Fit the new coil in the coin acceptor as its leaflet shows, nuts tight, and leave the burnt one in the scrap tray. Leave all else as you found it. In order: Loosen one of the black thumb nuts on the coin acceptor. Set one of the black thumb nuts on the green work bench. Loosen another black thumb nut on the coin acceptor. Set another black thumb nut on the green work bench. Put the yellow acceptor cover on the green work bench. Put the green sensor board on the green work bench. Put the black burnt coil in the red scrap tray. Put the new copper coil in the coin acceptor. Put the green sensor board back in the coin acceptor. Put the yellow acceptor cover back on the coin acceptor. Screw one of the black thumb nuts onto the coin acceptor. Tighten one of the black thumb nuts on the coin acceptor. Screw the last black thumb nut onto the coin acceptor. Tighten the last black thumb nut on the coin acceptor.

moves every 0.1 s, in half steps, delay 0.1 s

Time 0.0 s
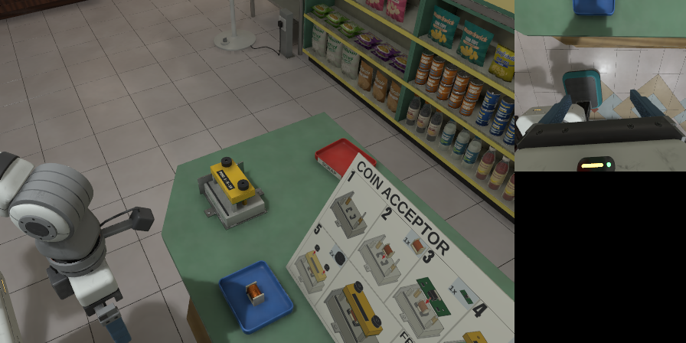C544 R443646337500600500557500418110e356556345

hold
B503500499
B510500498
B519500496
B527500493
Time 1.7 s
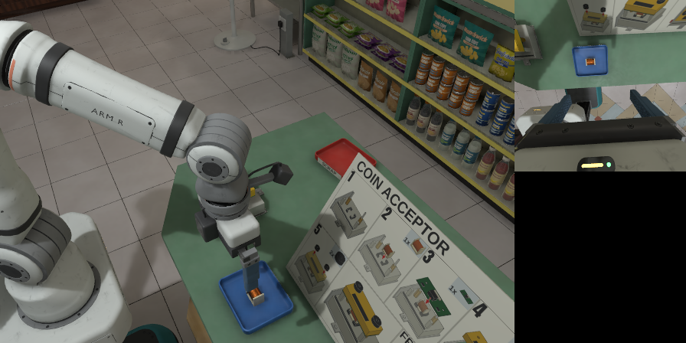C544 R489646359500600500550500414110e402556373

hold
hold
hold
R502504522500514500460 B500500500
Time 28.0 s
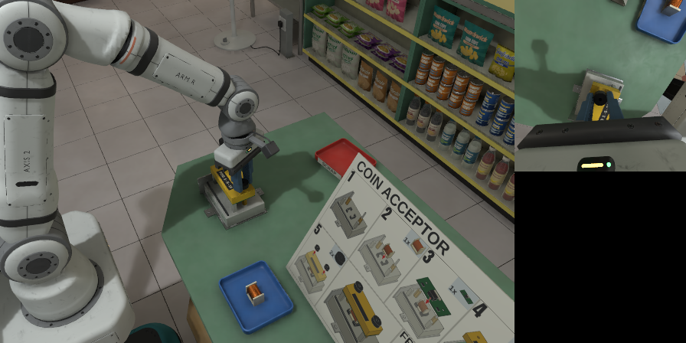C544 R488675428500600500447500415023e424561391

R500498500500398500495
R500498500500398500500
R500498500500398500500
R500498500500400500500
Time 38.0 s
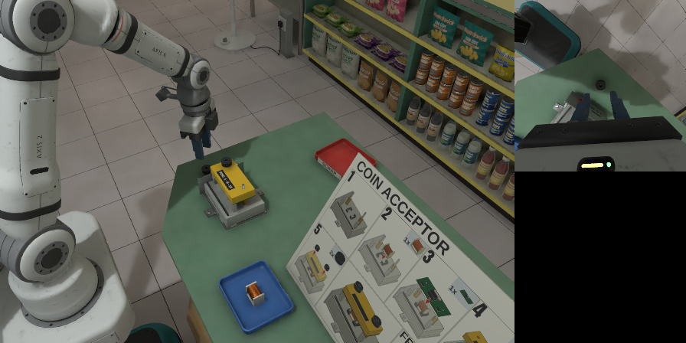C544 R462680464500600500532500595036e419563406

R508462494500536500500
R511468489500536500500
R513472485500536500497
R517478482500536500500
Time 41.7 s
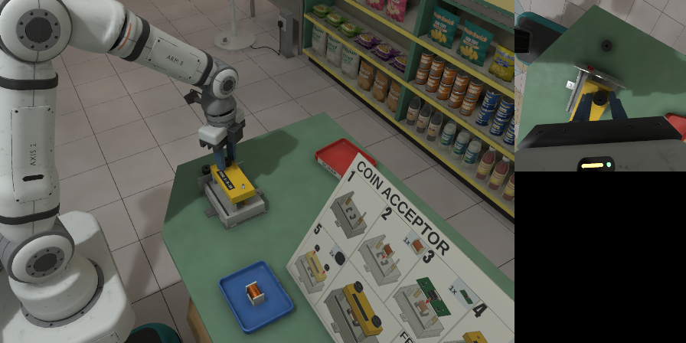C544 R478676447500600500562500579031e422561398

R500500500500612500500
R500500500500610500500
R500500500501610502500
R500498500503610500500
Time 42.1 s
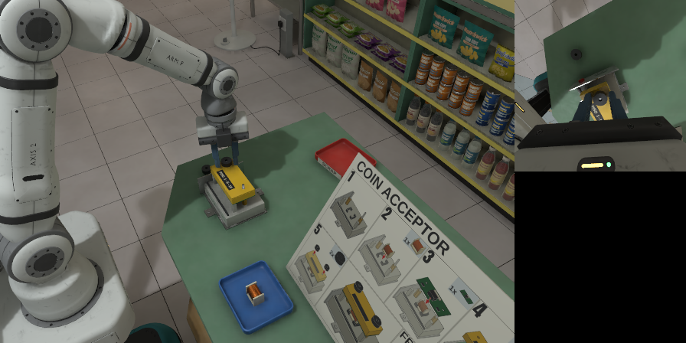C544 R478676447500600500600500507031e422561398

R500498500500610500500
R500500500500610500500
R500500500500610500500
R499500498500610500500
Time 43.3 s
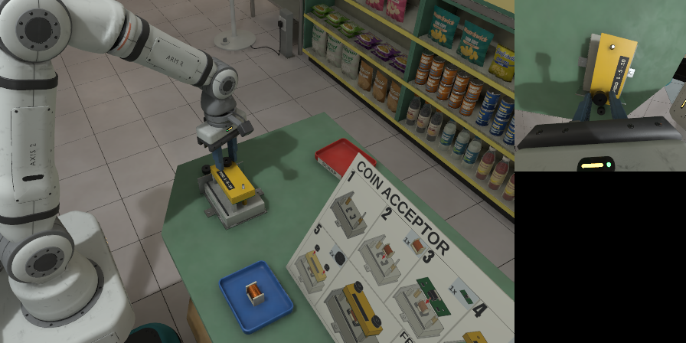C544 R478676447500600500424500435031e422561398

R499498498500610500500
R500498500500602500500
R500500500500564500500
R498500501500524500500
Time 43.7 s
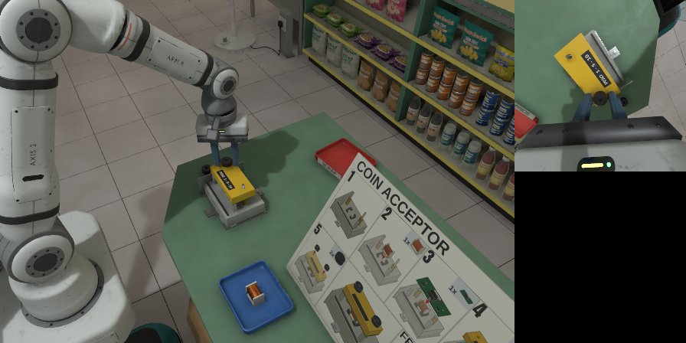C544 R478676447500600500401500516031e422561398

hold
R500500500
R500500500500490500487
R500500500500452500500
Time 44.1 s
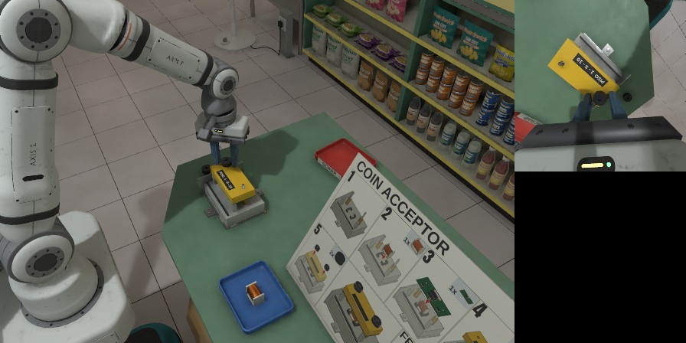C544 R478676447500600500402500520031e422561398

R500500500500412500500
R500500500500394500500
R500500500500390500500
R500500500500390500500
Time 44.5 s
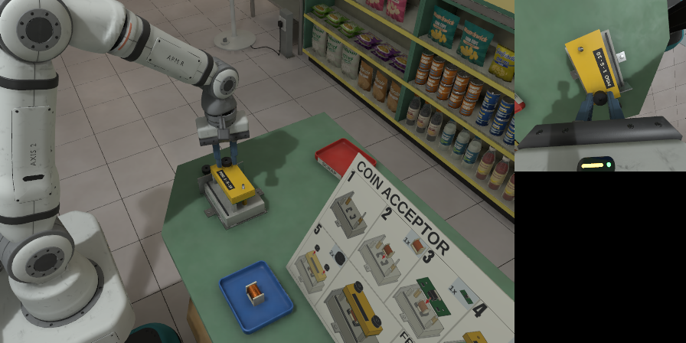C544 R478676447500600500406500467025e422561398

R500500500500390500493
R500500500500388500504
R500500500500388500500
R500500500500390500500
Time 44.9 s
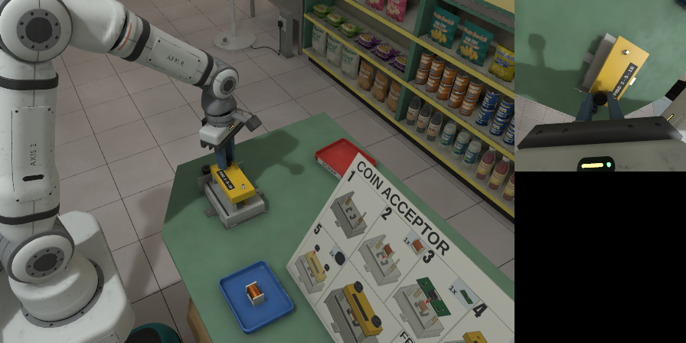C544 R478676447500600500472500404025e422561398

R500500500500390500500
R500500500500390500500
R500500500500390500500
R500500500500390500500
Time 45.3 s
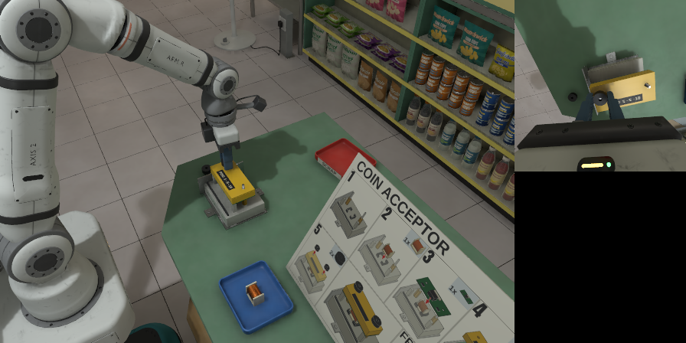C544 R478676447500600500542500409025e422561398

R500500500500388500500
R500500500500388500500
R500500500500390500500
R500500500500390500500
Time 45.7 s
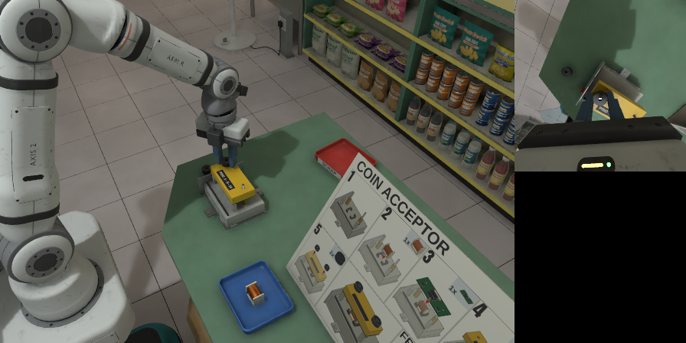C544 R478676447500600500598500481025e422561398

R500500500500390500500
R500500500500390500500
R500500500500390500500
R500500500500388500500
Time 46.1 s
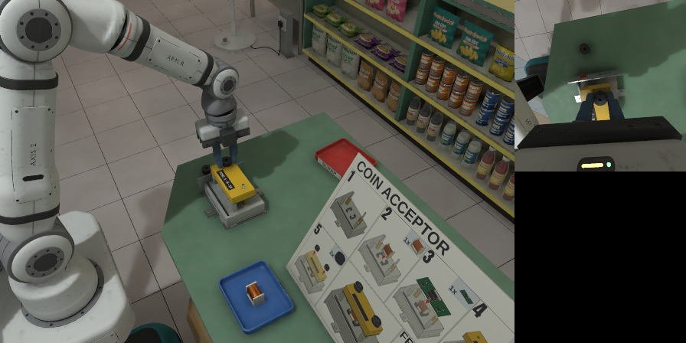C544 R478676447500600500586500551025e422561398

R500500500500388500500
R500500500500390500500
R500500500500390500500
R500500500500390500500
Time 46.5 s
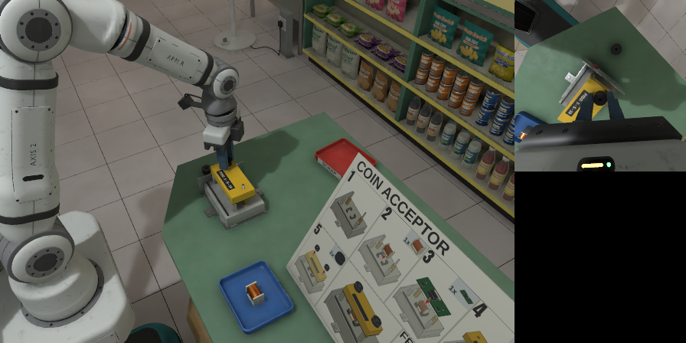C544 R478676447500600500520500598025e422561398

R500500500500404500510
R499500498500482500507
R499500498500564500500
R499500498500604500500
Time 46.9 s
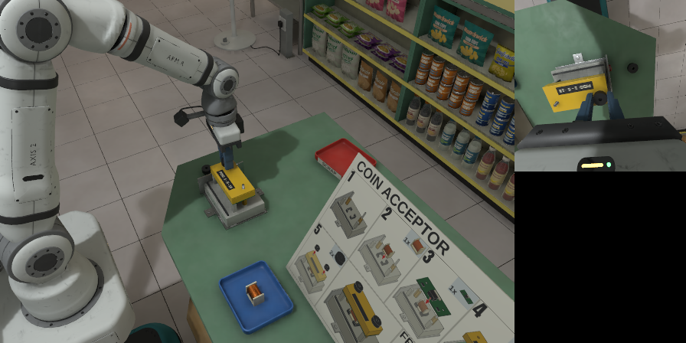C544 R478676447500600500474500596025e422561398

R500500500500612500500
R500498500500610500500
R500498500500610500500
R500500500500610500500
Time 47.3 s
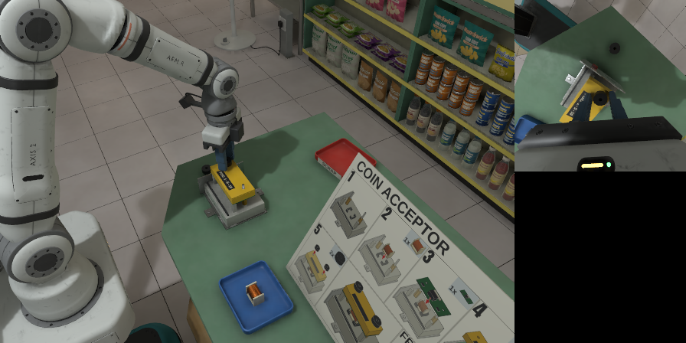C544 R478676447500600500544500590032e422561398

R500500500500610500500
R500500500500612500500
R500500500500612500500
R500500500500610500500
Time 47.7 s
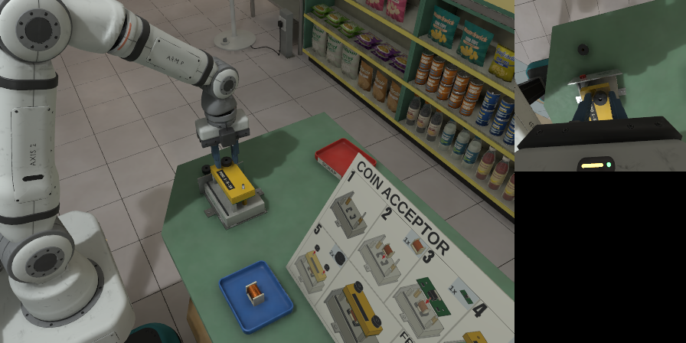C544 R478676447500600500599500517032e422561398

R500500500500610500500
R500498500500610500500
R500498500500610500500
R500500500500610500500
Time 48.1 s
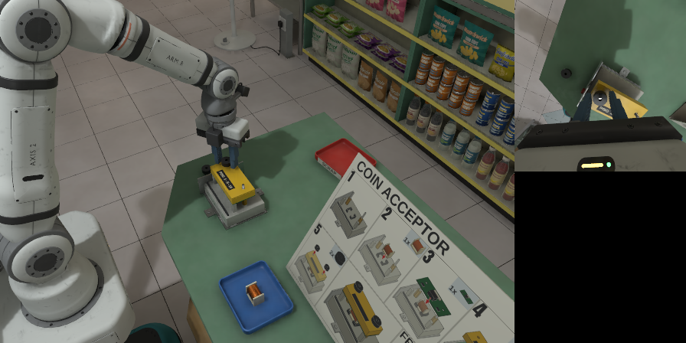C544 R478676447500600500585500447032e422561398

R500500500500610500500
R500500500500610500500
R500500500502610499500
R500500500502610499500
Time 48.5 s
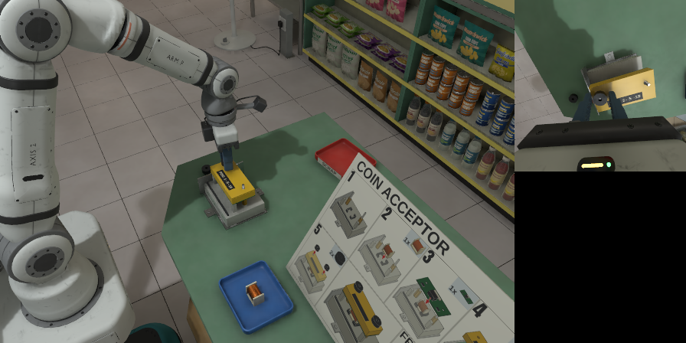C544 R478676447500600500508500400032e422561398

R500500500500610500500
R500500500501610502500
R500500500501612502500
R499498498500612500500
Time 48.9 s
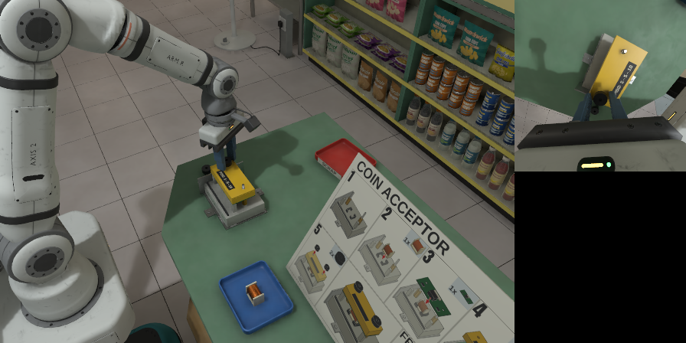C544 R478676447500600500440500420032e422561398

R500500500500610500500
R498500501500610500500
R500500500500610500500
R500498500500610500500
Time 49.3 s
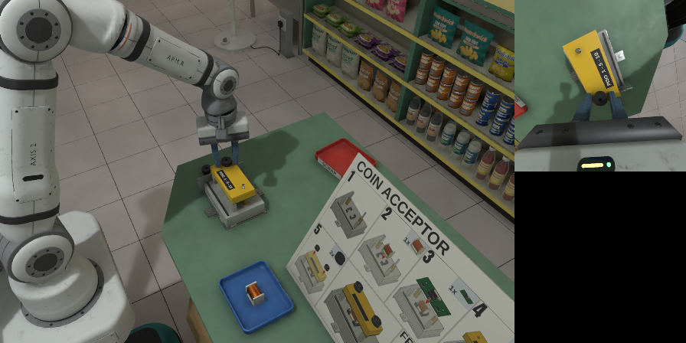C544 R478676447500600500400500492032e422561398

R500500500500602500500
R500500500500564500500
hold
R500500500499504498500
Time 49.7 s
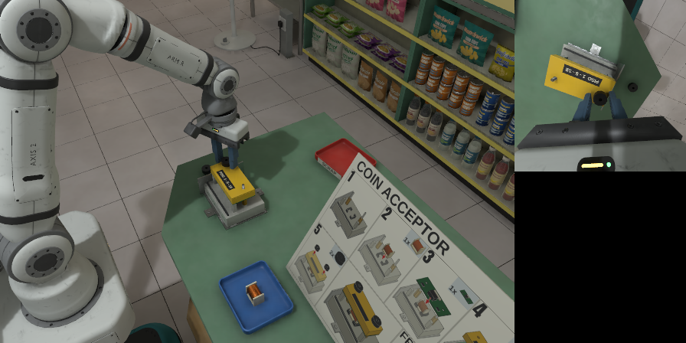C544 R478676447500600500418500557032e422561398

hold
hold
R500498500500452500487
R500498500500406500500
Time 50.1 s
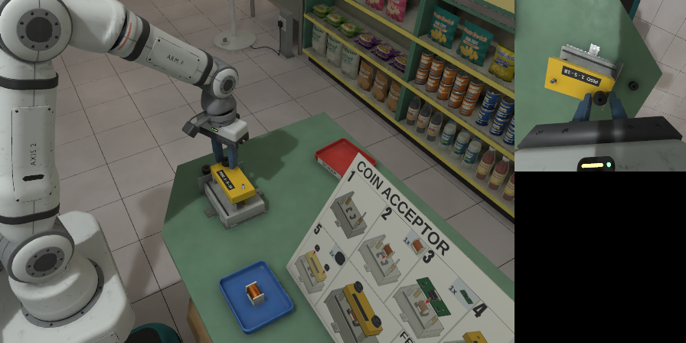C544 R478676447500600500419500558032e422561398

R500500500500390500500
R500500500500390500500
R499500498500390500500
R500500500500390500494
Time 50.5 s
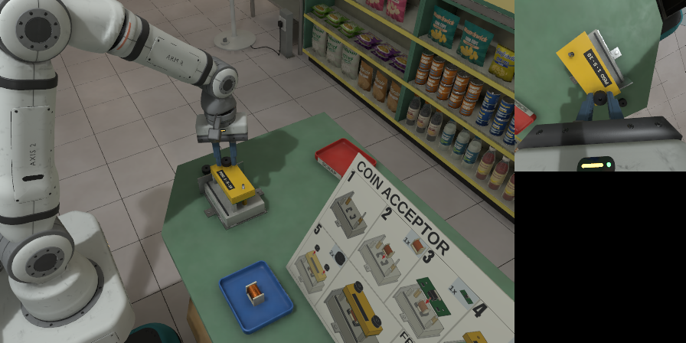C544 R478676447500600500401500486023e422561398

R500500500500390500500
R500500500500390500500
R500500500500390500500
R500500500500388500500
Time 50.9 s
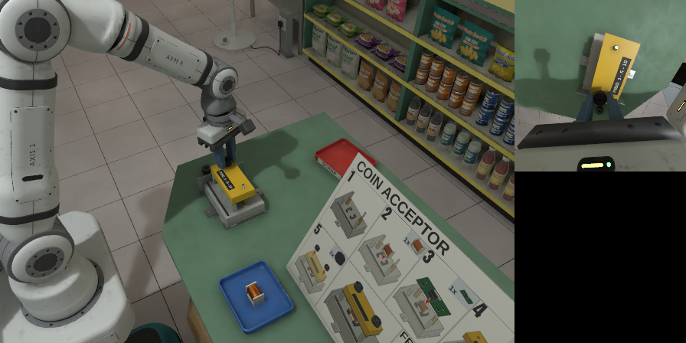C544 R478676447500600501443501418023e422561398

R500500500499388498500
R500500500499390498500
R500500500499390498500
R500500500499390498500
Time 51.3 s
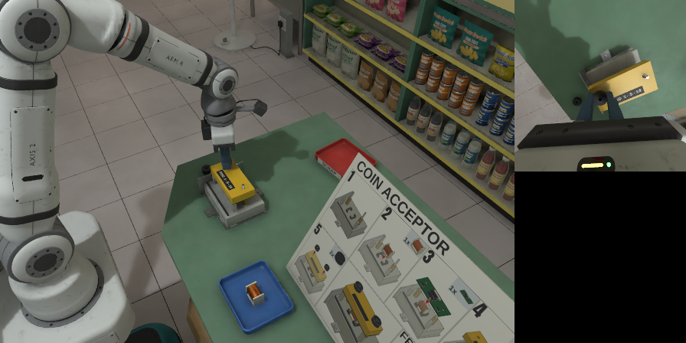C544 R478676447500600501533501406023e422561398

R500500500499388498500
R500500500499388498500
R500500500499390498500
R500500500499390498500
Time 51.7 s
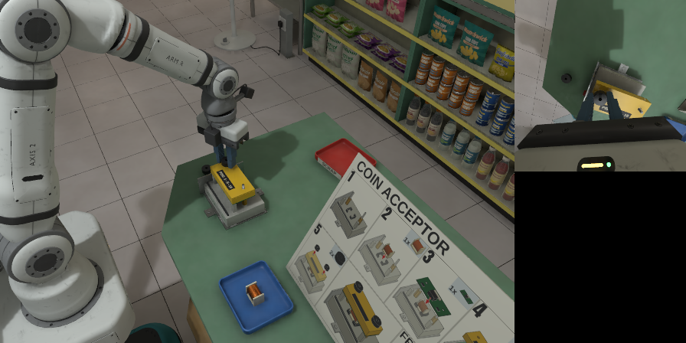C544 R478676447500600501592500462023e422561398

R500500500499390498500
R500500500499390498500
R500500500499388498500
R500500500499388498500
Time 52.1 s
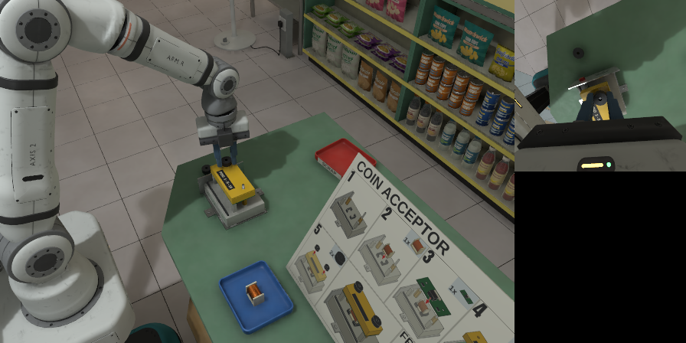C544 R478676447500600500595500533023e422561398

R500500500499390498500
R500500500499390498500
R500500500500390500500
R500500500500390500500
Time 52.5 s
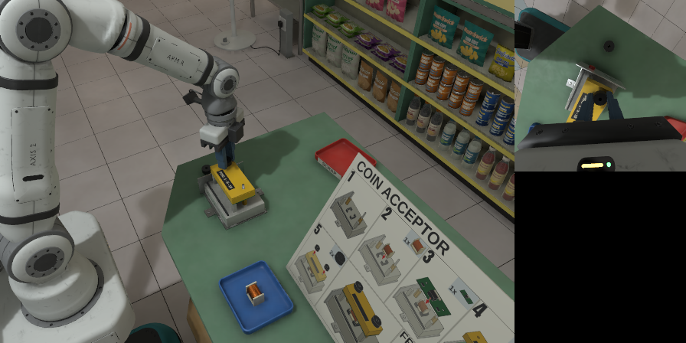C544 R478675447500600500539500592023e422561398

R500500500500388500500
R500500500500404500510
R500500500500482500508
R500500500502564499500
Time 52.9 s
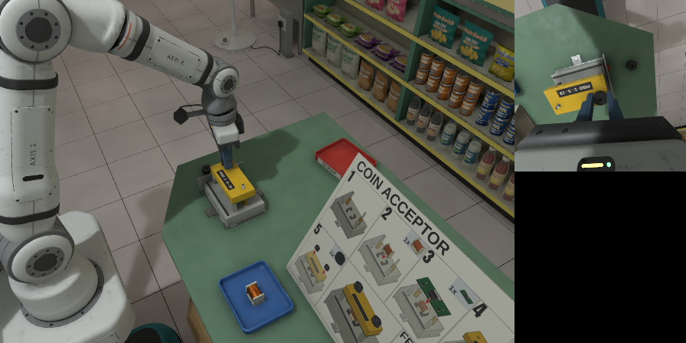C544 R478675447500600500462500592025e422561398

R499500498502604499500
R499498498500612500500
R500498500500610500500
R501500502500610500500
